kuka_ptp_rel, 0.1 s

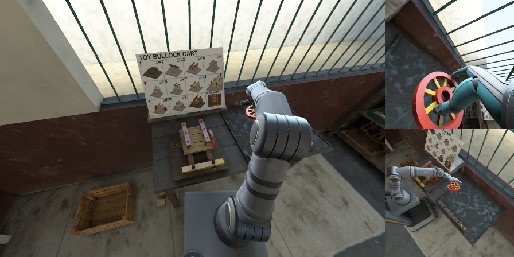R joints 6 17 -12 95 -36 32 24, 543 -209 986, -7 -37 -92, 93 -37 8, 68, tips 13 2 104, 18 83 105, 4 82 105. Torso joints 479. Base. Camera 17 156 1448, 65 -2 -76, -3 -100 0

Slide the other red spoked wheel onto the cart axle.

PTP_REL {A1 -3.12, A2 -4.43, A3 0.41, A4 4.67, A5 -5.77, A6 2.52, A7 3.49}
GRIP(53.4)
